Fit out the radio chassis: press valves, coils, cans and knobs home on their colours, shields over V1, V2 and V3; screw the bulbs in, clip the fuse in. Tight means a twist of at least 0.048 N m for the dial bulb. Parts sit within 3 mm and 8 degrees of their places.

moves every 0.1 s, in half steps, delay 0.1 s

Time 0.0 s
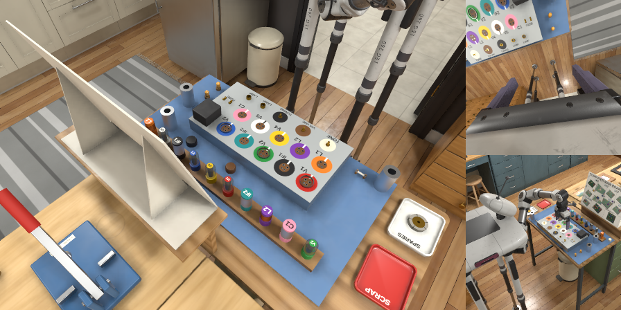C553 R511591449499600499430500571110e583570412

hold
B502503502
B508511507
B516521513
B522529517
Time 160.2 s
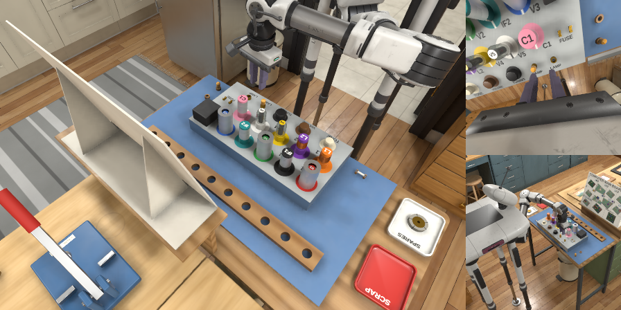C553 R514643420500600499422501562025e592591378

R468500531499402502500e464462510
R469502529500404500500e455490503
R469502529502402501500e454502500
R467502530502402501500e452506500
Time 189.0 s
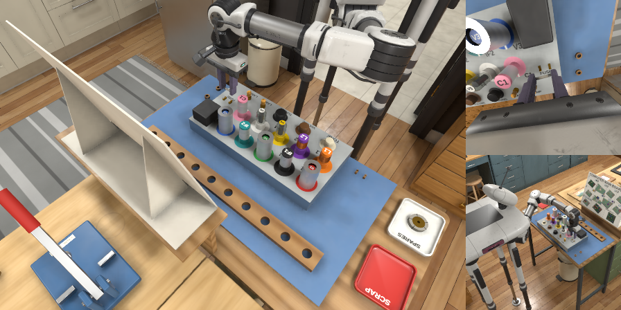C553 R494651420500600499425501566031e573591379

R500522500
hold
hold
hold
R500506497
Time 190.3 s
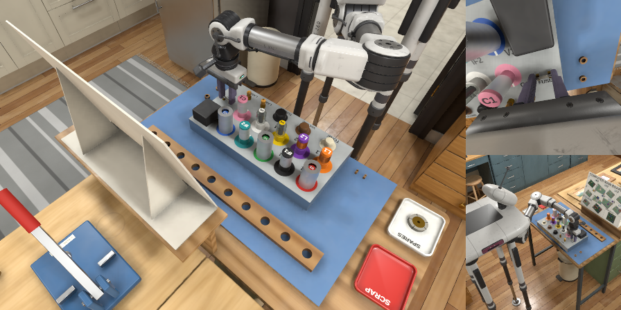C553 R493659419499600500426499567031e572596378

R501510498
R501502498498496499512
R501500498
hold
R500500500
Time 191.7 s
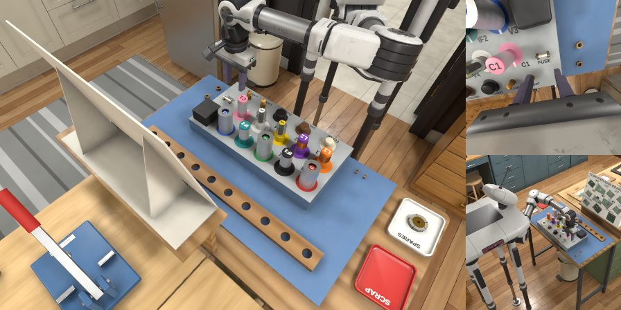C553 R503645427500600499425500566043e579587379

R564430555500502500540
R562440553501502498540e512498501
R551462542501500498532e502512497
R534484529e500508497
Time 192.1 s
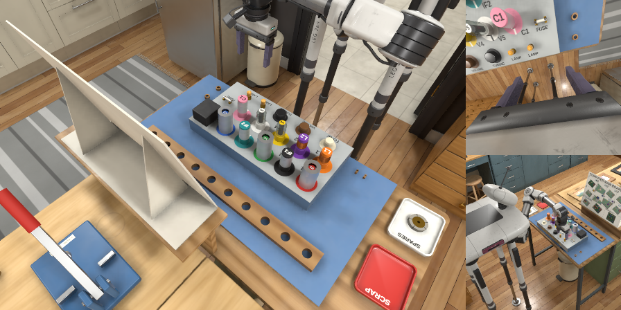C553 R514633437499600499425500566093e583584381

R517494513
hold
hold
hold
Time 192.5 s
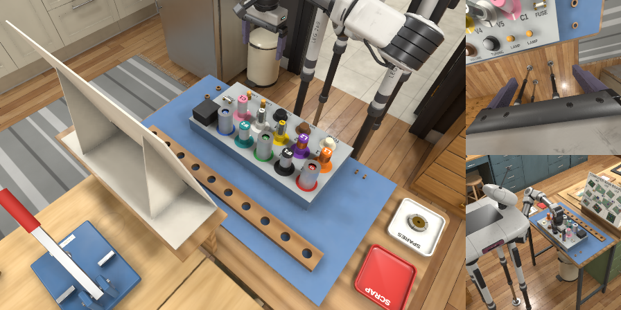C553 R519630441499600499425500566110e583584380

hold
hold
hold
hold
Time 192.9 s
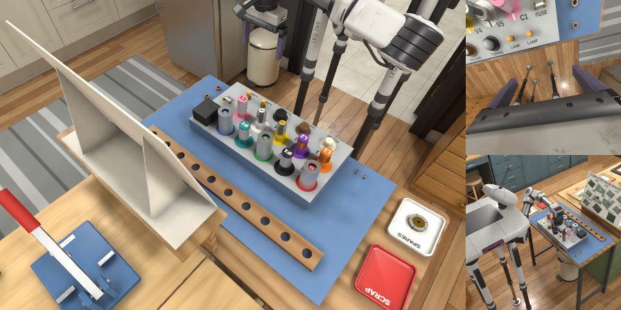C553 R519630441499600499425500566110e583585380

hold
hold
hold
hold
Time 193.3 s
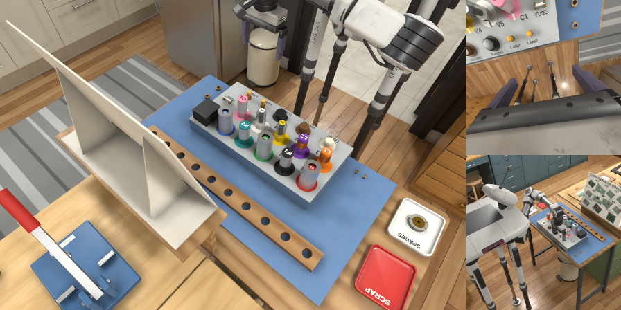C553 R519630441499600499425500566110e583585380

done
